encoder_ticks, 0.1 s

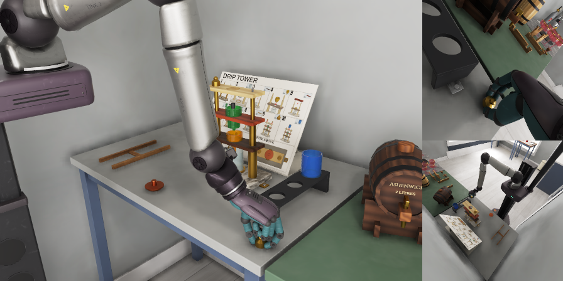R joints 64 80 8 94 4 -30 -14, 349 -406 15, 0 0 -100, 57 -82 0, 19, tips 16 29 124, 24 63 125, 6 62 125, -10 40 62, -21 40 56. Torso joints 859. Base. Camera -166 -886 526, 58 73 -36, 77 -64 -4
2777,2954,2142,3121,2091,1702,1887,19,16,29,124,24,63,125,6,62,125,-10,40,62,-21,40,56,859,0,0,2048

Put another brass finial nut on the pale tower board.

2776,2917,2144,3149,2085,1712,1885,4,17,50,118,22,52,121,5,51,121,-10,40,60,-21,40,54,859,0,0,2048
